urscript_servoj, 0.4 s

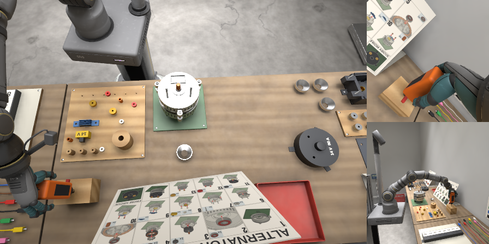R joints 2 43 14 64 -11 36 0, 669 82 167, 1 -1 -100, 98 19 0, 58, tips 13 4 105, 17 75 106, 4 75 105. Torso joints 571. Base. Camera 642 403 674, -35 -2 -94, -10 100 1
servoj([0.0410, 0.7559, 0.2426, 1.1225, -0.1875, 0.6326, 0.0057])
rq_move(71)
set_thumb([0.013, 0.004, 0.105])
set_index([0.017, 0.075, 0.106])
set_middle([0.004, 0.075, 0.105])
set_torso([0.571])
set_base([0.000, 0.000, 0.0000])

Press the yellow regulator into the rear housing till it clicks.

servoj([0.0372, 0.7289, 0.2517, 1.0315, -0.1772, 0.7498, -0.0046])
set_thumb([0.013, 0.003, 0.105])
set_base([0.000, 0.000, 0.0001])
